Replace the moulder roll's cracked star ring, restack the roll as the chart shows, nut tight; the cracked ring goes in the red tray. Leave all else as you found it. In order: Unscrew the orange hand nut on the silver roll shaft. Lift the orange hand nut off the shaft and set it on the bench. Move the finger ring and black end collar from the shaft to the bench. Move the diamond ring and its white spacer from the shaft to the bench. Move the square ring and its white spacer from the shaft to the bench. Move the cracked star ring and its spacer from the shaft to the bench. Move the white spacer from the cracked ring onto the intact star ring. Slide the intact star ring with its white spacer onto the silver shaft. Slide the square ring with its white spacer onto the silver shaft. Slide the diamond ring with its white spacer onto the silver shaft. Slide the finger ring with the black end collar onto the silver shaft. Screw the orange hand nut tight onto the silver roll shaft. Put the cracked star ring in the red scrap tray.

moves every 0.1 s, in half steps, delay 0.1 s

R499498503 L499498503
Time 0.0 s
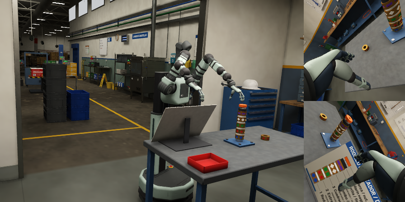C509 R580559686500600501579500438080t513490603i518589604m503590605r489590602e562484758 L672567757500600500421500562080t513510603i518411604m503411605r489410602e625486830

hold
Li501500500r500509501
Lm501500500r500536496
Li502500500m502500500r502554473
Lr502546457
Lr502523461
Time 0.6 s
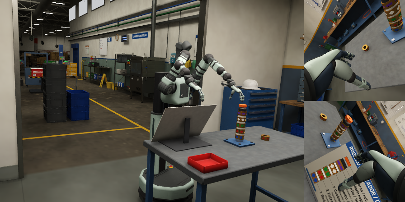C509 R580559686500600501579500438080t513490603i518589604m503590605r489590602e562484758 L672567757500600500421499562080t513510603i519411604m504411605r489444598e625486830

Lr501505479
hold
Lr500500496
R492500507 L496494505r500499496
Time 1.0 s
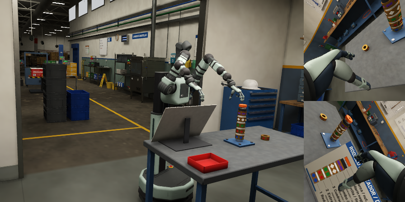C509 R580559686500600501579500438080t513490603i518589604m503590605r489590602e562484758 L672567757500600500421500562080t513511603i520411604m505411605r492467559e625486830

R485500513 L491484508
R472498523 L481464515
R458496535 L470442524
R456498536 L464430530
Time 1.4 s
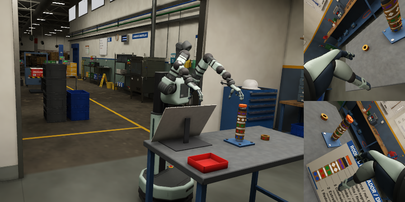C509 R578559688500600501579500438080t513490603i518589604m503590605r489590602e561483760 L670564758500600500421499562080t513511603i520411604m505411605r492466555e623484833

R466498529 L462428531
R481500515 L470442524
L481460515
L491480508
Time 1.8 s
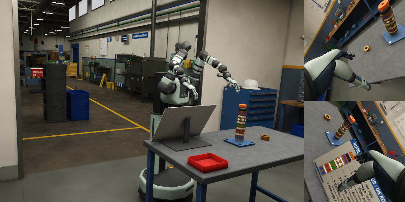C509 R570558694501600501579500438080t513490603i518589604m503590605r489590602e558482764 L663550763500600500421500562080t513511603i520411604m505411605r492466555e615479841

hold
L498498504
L498498504
hold
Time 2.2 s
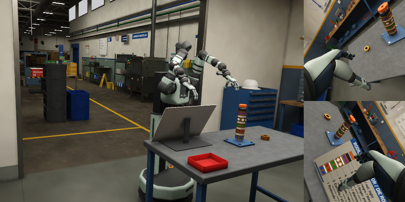C509 R571559693500600501579500438080t513490603i518589604m503590605r489590602e558482763 L662547764500600500421499562080t513511603i520411604m505411605r492466555e614479843

hold
R499498503
R498498504 L499498503
hold
hold
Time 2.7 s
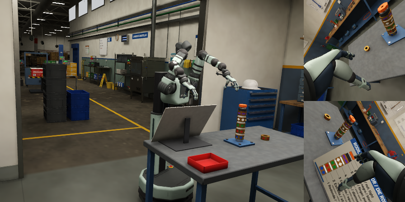C509 R570559693500600501579500438080t513490603i518589604m503590605r489590602e558482764 L662547764500600500421499562080t513511603i520411604m505411605r492466555e614479843

hold
R498498501
B501499499
B504494490
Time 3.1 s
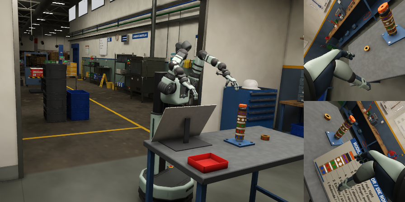C509 R570558693500600501579500438080t513490603i518589604m503590605r489590602e558482764 L662547764500600500421500562080t513511603i520411604m505411605r492466555e614479843

B510484475
B516473458
B521463444
B525457435
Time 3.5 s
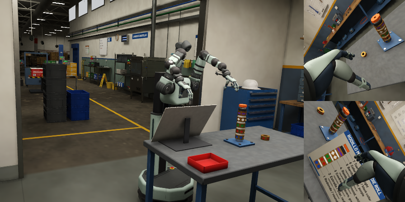C509 R555558681500600500571500430080t513490603i518589604m503590605r489590602e550482751 L654547741499600500429500570080t513511603i520411604m505411605r492466555e614479824

B527454431
B526455431
B523458436
B520464445
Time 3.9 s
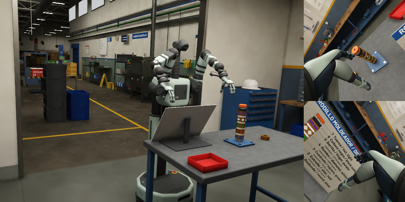C509 R526559661500600501558501419080t513490603i518589604m503590605r489590602e537482735 L634547703500600501442499581080t513511603i520411604m505411605r492466555e611479797

B515474459
B510484475
hold
hold
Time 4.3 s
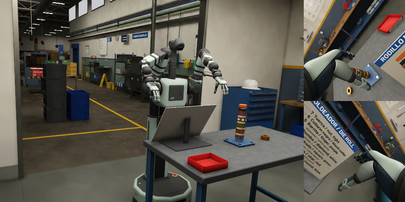C509 R507559653501600501549500413080t513490603i518589604m503590605r489590602e524482724 L618547684500600501451499587080t513511603i520411604m505411605r492466555e605479777

hold
hold
hold
hold
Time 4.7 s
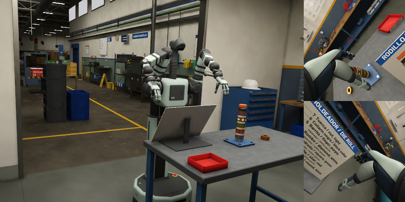C509 R509558655500600501549500413080t513490603i518589604m503590605r489590602e524482724 L620547685500600500451500587080t513511603i520411604m505411605r492466555e605479776

hold
hold
hold
hold
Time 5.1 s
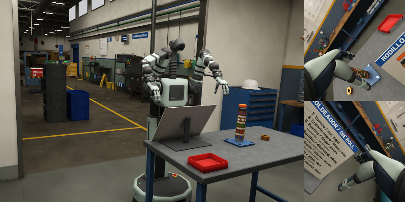C509 R508559654501600501549500413080t513490603i518589604m503590605r489590602e524482723 L620547685500600501451499587080t513511603i520411604m505411605r492466555e605479776

L504500500500504500500
L512500498500508500500
L526498497500514500500
L536498495500520500500
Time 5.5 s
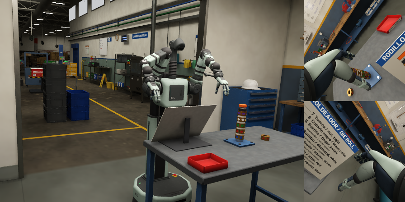C509 R508559654501600501549500413080t513490603i518589604m503590605r489590602e524482723 L621547684500600501454499589080t513511603i520411604m505411605r492466555e607479776

L549498493500528500500
L557500491500532500500
L561498491498534501500
L561498491498536501500
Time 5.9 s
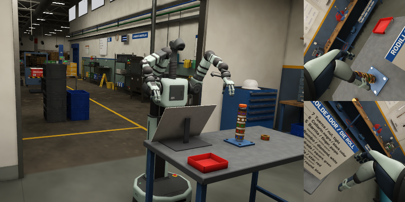C509 R508559654501600501549500413080t513490603i518589604m503590605r489590602e524482723 L632547682500600501473499596080t513511603i520411604m505411605r492466555e615481776

L561498491499536498500
L560498489499536498500
L559498490500536500500
L559500490500534500500
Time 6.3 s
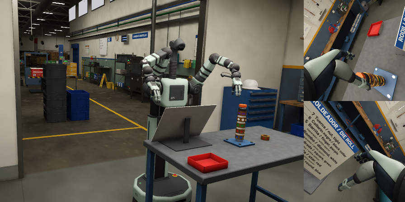C509 R508559654501600501549500413080t513490603i518589604m503590605r489590602e524482724 L645547679500600500500500600080t513511603i520411604m505411605r492466555e626487774

L550500490500534500500
L543504491498536501500
L543514491498536501500
L550524490500534500500
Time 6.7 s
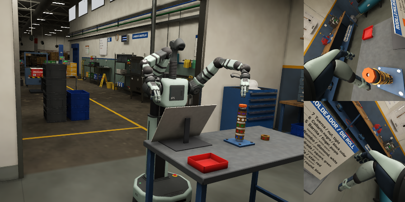C509 R508559654500600501549500413080t513490603i518589604m503590605r489590602e524482724 L656548677500600500525500597080t513511603i520411604m505411605r492466555e634494768

L543530491500530500500
L534530495500524500500
L520522498499516498500
L507512501499510498500
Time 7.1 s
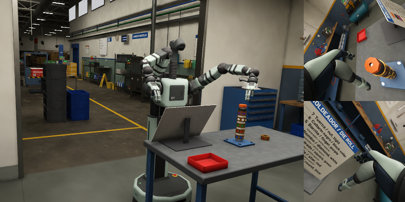C509 R509559654500600501549500413080t513490603i518589604m503590605r489590602e524482724 L665555675500600500545500589080t513511603i520411604m505411605r492466555e642506760

L501504502
L499500503500502500500
L498500501
hold
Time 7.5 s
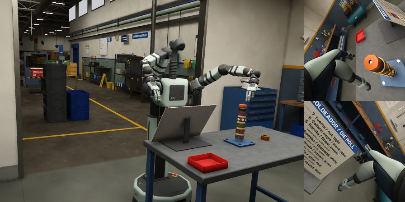C509 R508558654500600501549500413080t513490603i518589604m503590605r489590602e524482724 L666555675500600500548500588080t513511603i520411604m505411605r492466555e642507759

hold
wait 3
L497498502
L495498503
hold
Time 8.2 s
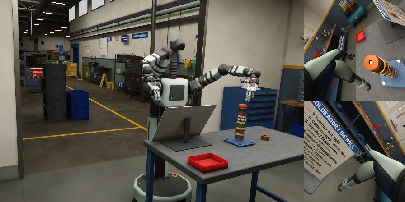C509 R508558654500600501549500413080t513490603i518589604m503590605r489590602e524482724 L665555675500600500548500588080t513511603i520411604m505411605r492466555e642508759

hold
hold
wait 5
L491506505500504500500t500497501i500506501m500503500
L482516508500510500500t500494501i500509501m500507500
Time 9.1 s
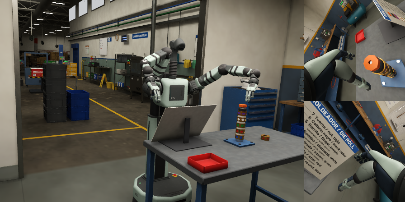C509 R508558654500600501549500413080t513490603i518589604m503590605r489590602e524482724 L665556675500600500548500588080t513510603i520412605m505411605r492466555e642507759

L474528510500516500500t500491501i500511501m500510500
L468536513500520500500t500489501i500511500m500511500
L473532513500518500500t500489500i500511500m500511500
L478522510498514501500t500489500i500511500m500511500
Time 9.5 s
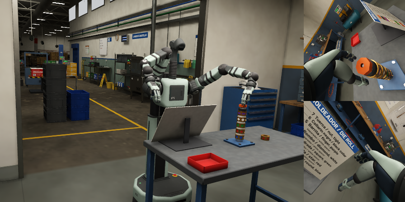C509 R508558654500600501549500413080t513490603i518589604m503590605r489590602e524482724 L660562677500600500558500581064t513500605i520425606m505422605r492466555e642507760

L487512505t500490500i500511500m500511500
Lt500489500i500510500m500511500
Lt500498500i500505500m500510500
Lt500490499i500505499m500503499r500500499
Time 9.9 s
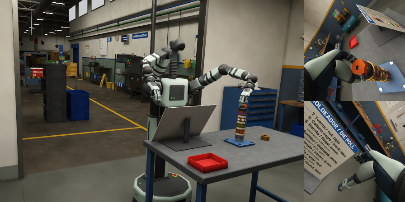C509 R508558654500600501549500413080t513490603i518589604m503590605r489590602e524482724 L658564678500600499561501579044t513492605i520435606m505434605r492466555e643507761

Lt501478497i499510498m500507498r500500498
Lt502467492i499515497m500511496r500500497
hold
Lt503467491i498518496m499515496r500500498
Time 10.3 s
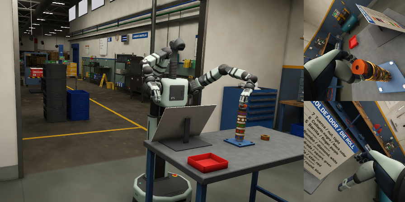C509 R508558654500600501549500413080t513490603i518589604m503590605r489590602e524482724 L658564678499600500561501579042t513490605i520435605m506435605r492466553e643507761

Lr500500498
L497498502500498500500m499515495r500500498
L498498501500484500500r500500498
L498498501502470499500
L498498501499462498500r500499498
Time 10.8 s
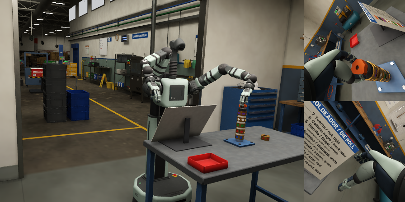C509 R508558654500600501549500413080t513490603i518589604m503590605r489590602e524482724 L658564678499600500555500583042t512490605i520435606m505435605r492466550e643506762

L498498501499460498500
L498498501500460500500
L498498501500460500500r500499498
L498498501500460500500
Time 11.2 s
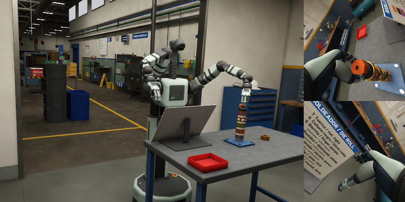C509 R508558654500600501549500413080t513490603i518589604m503590605r489590602e524482724 L658564678500600500530500596042t512490604i520436605m505435605r492465549e640501765

L498498501500460500500
L498498501500460500500
L498498501500462500500
L498498501500462500500
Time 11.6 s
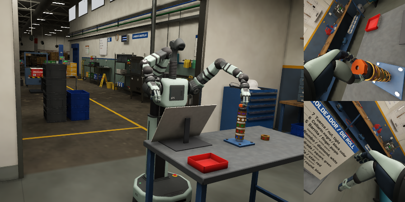C509 R508558654500600501549500413080t513490603i518589604m503590605r489590602e524482724 L658564678499600500497500600042t512490604i520436605m505435605r492465547e635495768

L497498499500460500500e484488495
L497498499499460498500
L497498499499464498500
L497498499500476500500
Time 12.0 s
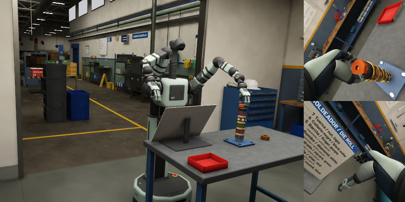C509 R508558654500600501549500413080t513490603i518589604m503590605r489590602e524481724 L658564678500600499473500596042t511490604i520436605m505435605r492465547e632493767

hold
Lt506467491m500514496r500499500
hold
Lt505474495i499513497m500510497
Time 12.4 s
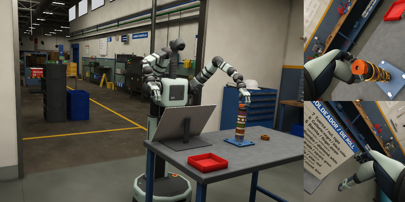C509 R508558654500600501549500413080t513490603i518589604m503590605r489590602e524481723 L658564678500600500465500594042t512490604i519436605m505435605r492464547e630492767

Lt501491499i500505499m500504499r500501500
L496498498t499500500i500499500m499500500r500501500
L497498495t499500500m500499500
L499500494t499500500i500499500
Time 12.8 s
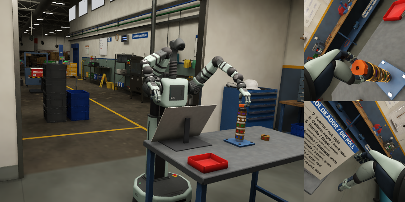C509 R508558654500600501549500413080t513490603i518589604m503590605r489590602e524481723 L658564677500600500465500594045t511493604i520436605m505435605r492465547e630492766

L501500490t500499500i500498500m500498500
L503502489t501500500i500496500m500496500
L504502486t501500500i500493500m500493500r500501502
L502502483t502500500i500491500m500490500r500501504
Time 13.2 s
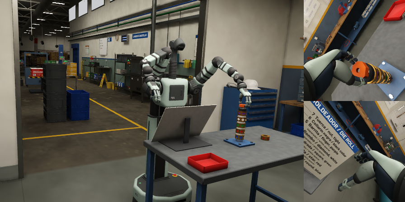C509 R508558654501600501549500413080t513490603i518589604m503590605r489590602e524481723 L659564676500600500465500594054t511500604i520433605m505432605r492465547e630493765

L489500469t503501500i500490500m500489500r500501505
L479498455t503498501m500493500r500501505
L487498441t504494501r500501505
L510498441t500490501r500500503
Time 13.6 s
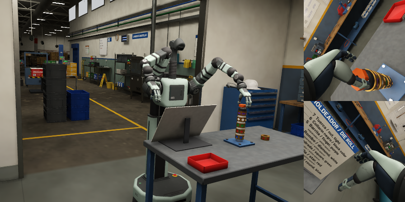C509 R508558655500600500549500413080t513490603i518589604m503590605r489590602e524481723 L656564670499600500466500594074t516508603i520422605m505422605r492466553e629495760

L536500461t496488501r500500502
L551498489t494490501
L550496520t495496500
L537496541t496501500
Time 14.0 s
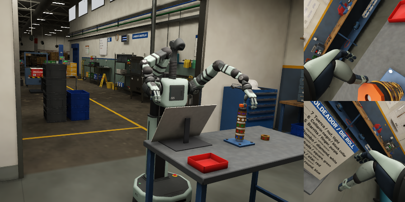C509 R508559653500600501549501413080t513490603i518589604m503590605r489590602e524481723 L663564662500600500465500594061t514495605i520422605m505421605r492466555e629500753

L511498551t498504500
L486500552t499509500
L463500540t502513499
L445500520t506514499
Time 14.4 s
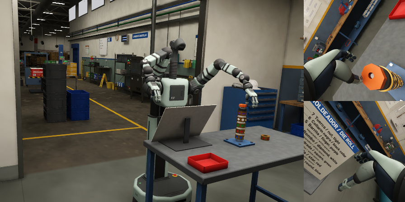C509 R509558654500600501549500413080t513490603i518589604m503590605r489590602e524481724 L666564672500600499465501594057t506492605i520422605m505421605r492466555e632497760

L440498491t510512499
L447496463t513505501
L473496444t515499502
L503496436t512492502
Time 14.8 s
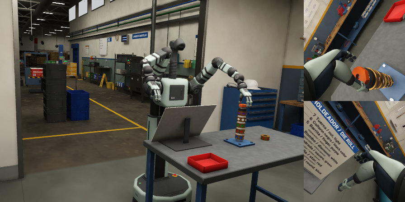C509 R508558655500600500549500413080t513490603i518589604m503590605r489590602e524481724 L657564671500600499466500594078t512512602i520422605m505421605r492466555e629494760

L535502457t504489502
L551502485t500488502
L549498518t497492501
L537496541t496496500
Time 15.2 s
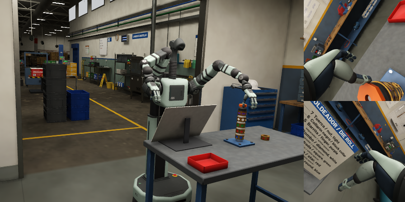C509 R508559653500600501549501413080t513490603i518589604m503590605r489590602e524481723 L665564663500600500465500594062t522496605i520422605m505421605r492466555e630500753

L512496553t494501500
L489500557t492508499
L463502544t492516499
L443504525t497522499
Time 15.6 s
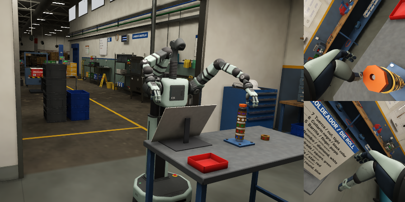C509 R509559654500600501549501413080t513490603i518589604m503590605r489590602e524481724 L667563671500600499465501594049t509483604i520422605m505421605r492466555e632497760

L437500494t504522499
L443498464t509514500
L470498443t513504501
L498496436t515495502
